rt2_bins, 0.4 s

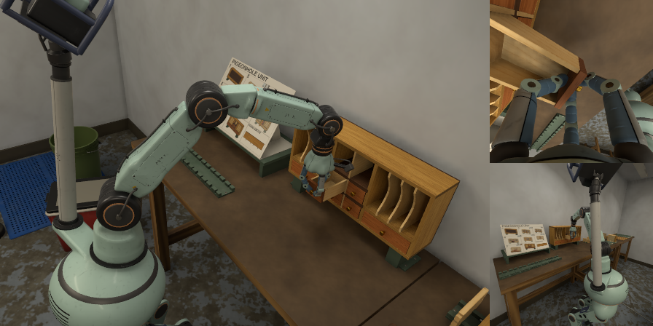R 459 -332 179, 2 -1 -100, -98 19 -2, 11, tips 0 -14 146, 12 7 145, -12 6 146. Base. Camera -439 -787 943, 63 53 -57, 67 -74 6

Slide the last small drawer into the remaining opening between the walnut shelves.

0 135 126 128 128 128 128 255 128 128 128 129 127 128 128 128 129 128 128 128
